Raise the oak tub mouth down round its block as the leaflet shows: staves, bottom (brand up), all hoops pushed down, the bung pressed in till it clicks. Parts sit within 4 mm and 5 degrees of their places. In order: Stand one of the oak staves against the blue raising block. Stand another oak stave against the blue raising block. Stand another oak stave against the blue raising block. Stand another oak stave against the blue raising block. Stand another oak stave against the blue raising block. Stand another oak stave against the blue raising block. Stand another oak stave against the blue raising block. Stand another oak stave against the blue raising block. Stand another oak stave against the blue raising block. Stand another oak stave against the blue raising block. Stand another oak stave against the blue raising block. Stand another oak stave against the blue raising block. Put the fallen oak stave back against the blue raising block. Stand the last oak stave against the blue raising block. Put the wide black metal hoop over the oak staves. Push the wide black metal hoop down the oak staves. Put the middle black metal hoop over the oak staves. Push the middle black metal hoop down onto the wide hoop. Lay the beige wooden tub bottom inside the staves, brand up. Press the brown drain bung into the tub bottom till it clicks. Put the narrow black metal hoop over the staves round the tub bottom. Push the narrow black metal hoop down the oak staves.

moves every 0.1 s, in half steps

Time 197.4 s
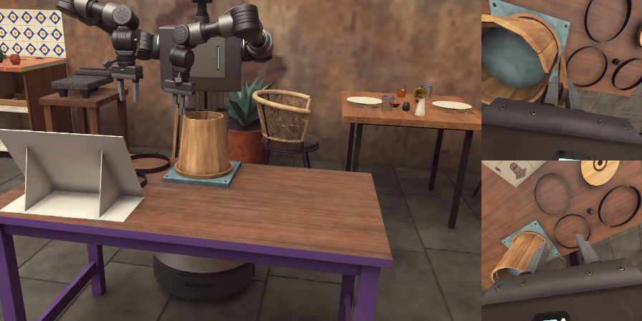C519 R394589660501600500411500545054e342502688 L437605673490600501402490520013e501516662

hold
hold
hold
hold
L500500500
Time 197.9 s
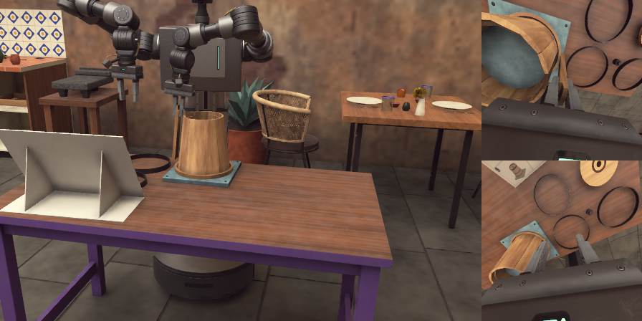C519 R394589660500600500411500545054e342501688 L437606674490599501402490520013e501517661

L502500500
L506504500
L512510497
L522516496502500502500
L529520494
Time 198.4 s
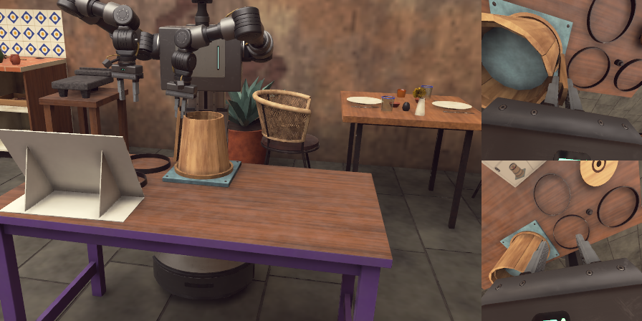C519 R394589660500600500411500545054e342501688 L439608673489599502403489519013e504519660

L526520496
L516520497
L508522499
L504524500500500500500
L502518500
